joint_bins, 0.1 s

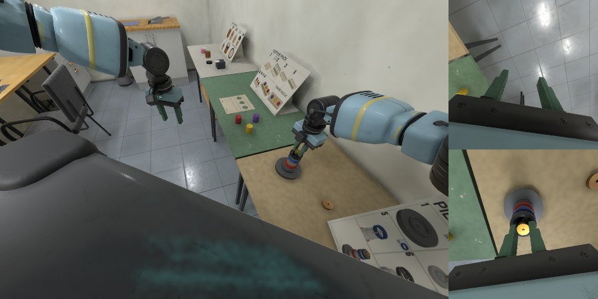R joints 103 8 -121 53 -68 68 83, 585 -104 142, 0 0 -100, -68 -73 0, 22. L joints -34 130 26 100 116 -63 34, 448 390 260, 0 0 -100, -10 99 0, 55. Torso joints 508. Camera 96 30 628, 59 24 -77, 38 -92 0

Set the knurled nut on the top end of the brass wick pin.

129 127 124 128 130 127 172 31 128 128 128 128 128 128 128 127 128
